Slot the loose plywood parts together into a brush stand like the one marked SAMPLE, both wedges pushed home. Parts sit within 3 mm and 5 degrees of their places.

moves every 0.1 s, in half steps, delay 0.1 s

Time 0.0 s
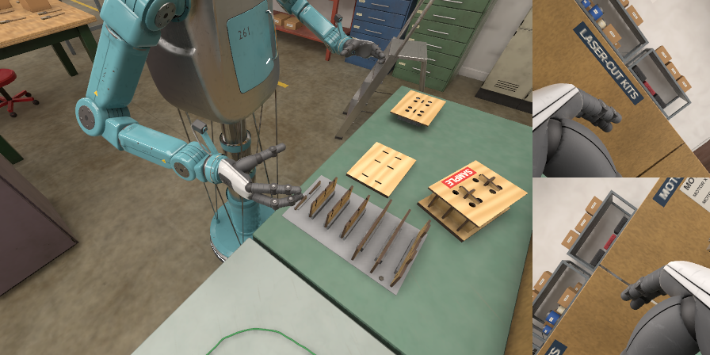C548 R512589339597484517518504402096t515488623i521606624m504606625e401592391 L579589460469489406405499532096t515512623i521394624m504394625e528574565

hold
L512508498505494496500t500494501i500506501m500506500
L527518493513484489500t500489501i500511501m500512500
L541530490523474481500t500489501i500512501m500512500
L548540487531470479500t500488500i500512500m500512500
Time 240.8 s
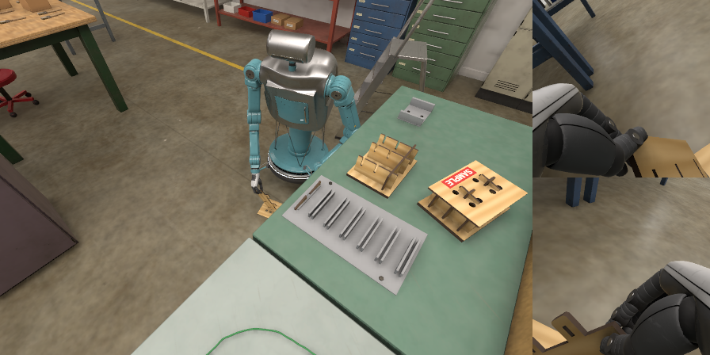C548 R488846531536592487453506412000t516538625i521554625m504554626e480743602 L556829504485599508545500589000t539443616i520457623m504456620e625736547

R492502488507500496500t504521492m500495497
R494502488505500497500
R492500488505498497500
R494500492504498495500
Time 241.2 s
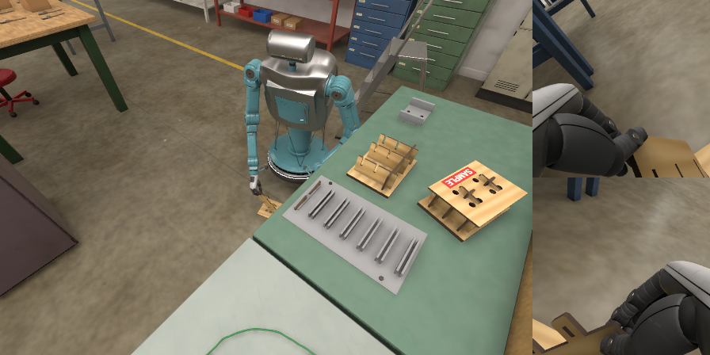C548 R487846529538592491454511412001t515538625i521554625m504554625e477743598 L556829504485599508545500589000t539443616i520457623m504456620e625736547

hold
hold
R500500500
hold
hold
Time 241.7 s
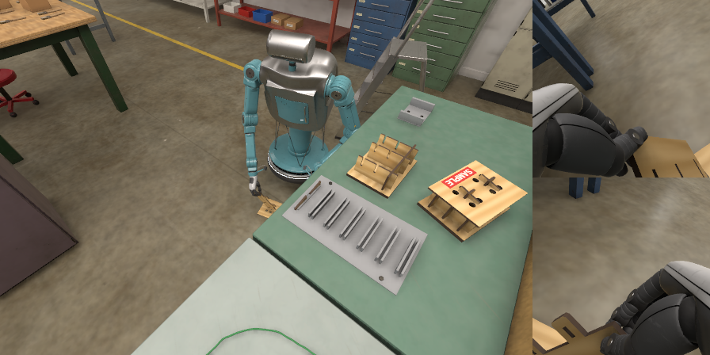C548 R486846528540591494455514412000t515538625i521554625m504554625e474742596 L556829504485599508545500589000t539443616i520457623m504456620e625736547

R500500496502500499500
R498502492505500497500
R496502488505500497500
R492502488505500497500
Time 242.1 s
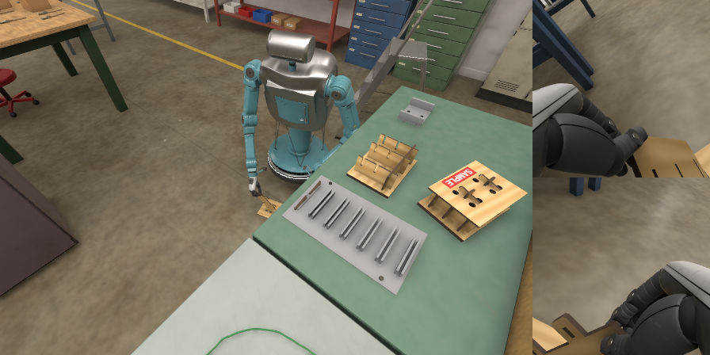C548 R486846527541591496455516412001t515538625i521554625m504554625e474742594 L556829504485599508545500589000t539443616i520457623m504456620e625736547

R495504489507500496500
R494504488507500496500
R498502487506500495500
R496504488507500496500
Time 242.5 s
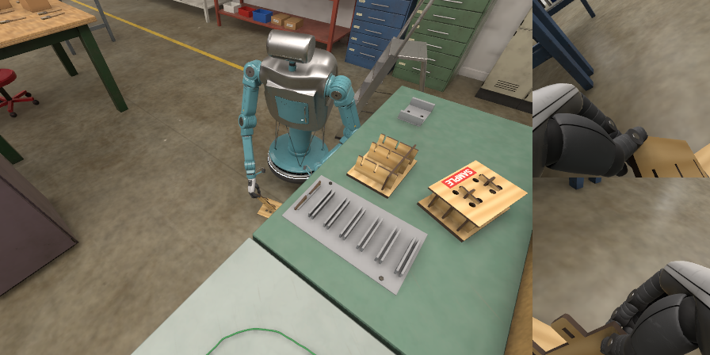C548 R485847524544590500456521413001t515538625i521554625m504554625e471740587 L556829504485599508545500589000t539443616i520457623m504456620e625736547

R500504491507500496500
R494502492505500497500e499484453
R490502494e499488467
Re499494485
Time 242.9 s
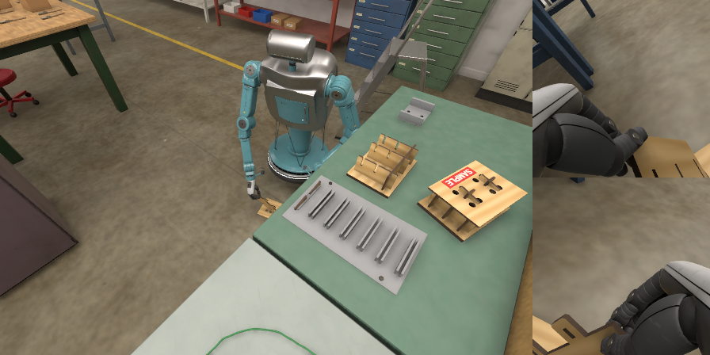C548 R484848523545589503456526414001t515538625i521554625m504554625e470737578 L556829505485599508545500589000t539443616i520457623m504456620e625736547

hold
hold
R500498500502500499500
R498498496504500498500e500494487
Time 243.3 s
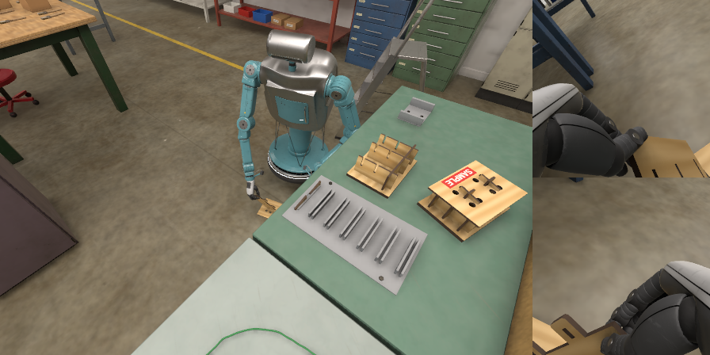C548 R483848522546589504456526414001t515538625i521554625m504554625e470736576 L556829504485599508545500589000t539443616i520457623m504456620e625736547

R497498495504500498500e504490478
R496496493504500498500e504490478
R495496496504500498500e503492480
R495496494504500498500e507494483
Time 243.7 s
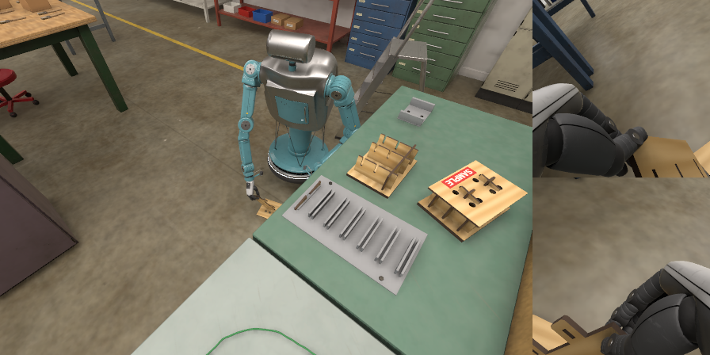C548 R483847521547588506456529415001t515538625i521553625m504555625e470735573 L556829505485599508545500589000t539443616i520457623m504456620e625736547

R495498494504500498500e511496486
R496498493504500498500e512498489
R496496493504500498500e512500494
R495496496504500498500e510500497
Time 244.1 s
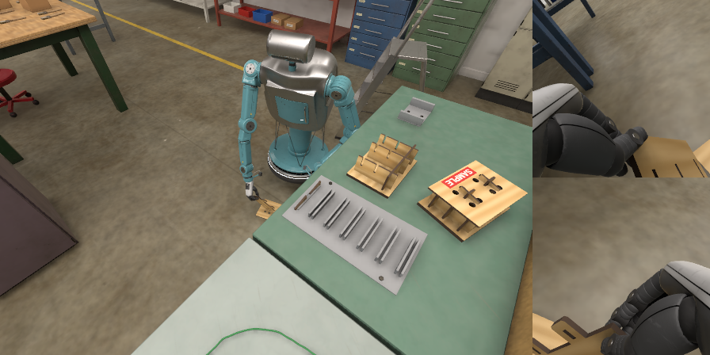C548 R482847520548587508457531415001t515538625i521553625m504555625e472734570 L556829504485599508545500589000t539443616i520457623m504456620e625736547

hold
R499500498
hold
hold
hold
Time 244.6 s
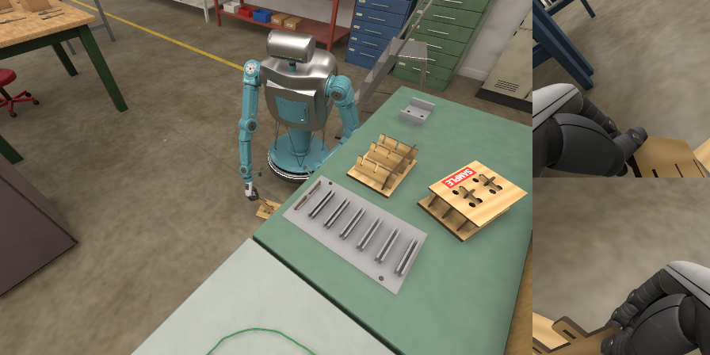C548 R482846520548587509457532416001t515538625i521553625m504555625e474734570 L556829504485599508545500589000t539443616i520457623m504456620e625736547

hold
R498500505503502501500e480494497
R499496503502502499500e463490494
R501490497e459490499
R501490497e462494504
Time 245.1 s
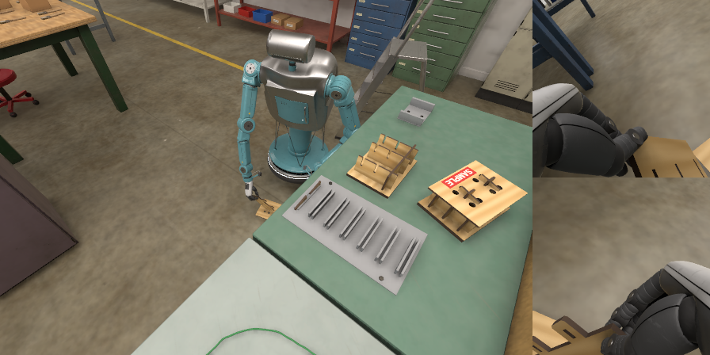C548 R482846520549587509457533416001t515538625i521553625m504555625e471733569 L556829505485599508545500589000t539443616i520457623m504456620e625736547

R501490497
R499490498
R500490500
R500490500
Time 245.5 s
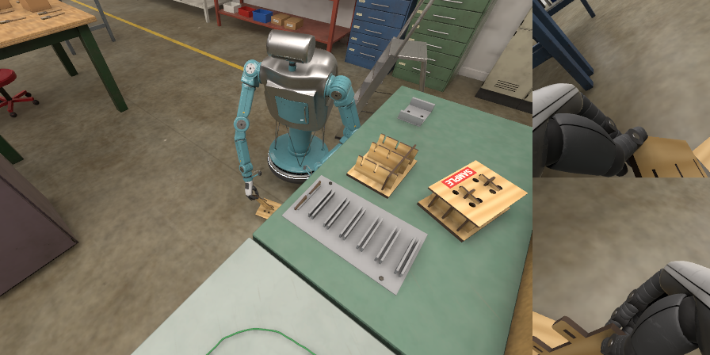C548 R482844520549587509457533416001t515538625i521553625m504555625e464732571 L556829504484599508545500589000t539443616i520457623m504456620e625736547

R500490500
R500490500
R500492500t505521491i499487494
R500492500
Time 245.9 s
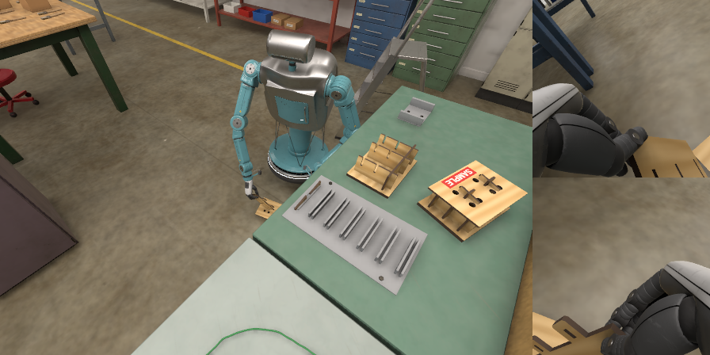C548 R482842520549587509457533416001t515538625i521553625m504555625e460732574 L556829504485599508545500589000t539443616i520457623m504456620e625736547

hold
hold
hold
hold
R502506504500496500500
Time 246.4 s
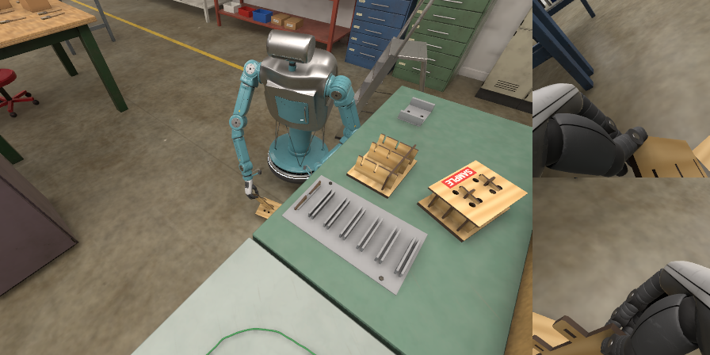C548 R482841520549587509457533416001t515538624i521553625m504555625e459732575 L556829504485599508545500589000t539443616i520457623m504456620e625736547

R501512506497494499500
R502516508497494499500
R500514504498494501500
R503510501495494503500
